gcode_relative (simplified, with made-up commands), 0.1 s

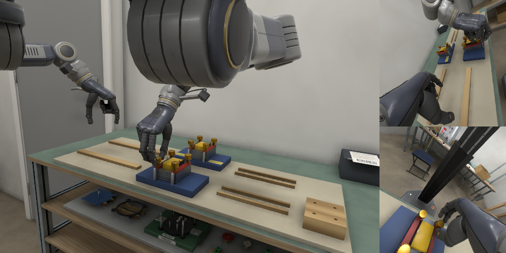R 364 28 90, 0 0 -100, -100 9 0, 22, tips 14 28 123, 24 69 125, 5 62 123, -10 42 59, -22 40 53. L 435 300 144, 0 -1 -100, -64 77 0, 46, tips 15 -5 125, 15 -88 126, 7 -43 74, -10 -40 66, -22 -39 60. Base. Camera -157 -336 329, 86 45 -23, 47 -88 4

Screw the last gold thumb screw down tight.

T1 G91 G1 X0.0 Y0.0 Z0.0 A0.0 B0.1 C9.5 S19.3
T1 M100 (index) 0.0 1.4 0.0
T1 M100 (middle) 0.4 -0.7 1.0
T1 M100 (ring) 0.1 -1.0 2.5
T1 M100 (little) 0.4 -0.5 2.8
T2 G91 G1 X0.0 Y0.0 Z0.0 A0.0 B0.0 C0.0 S45.3
M100 (base) -0.3 -0.2 0.0
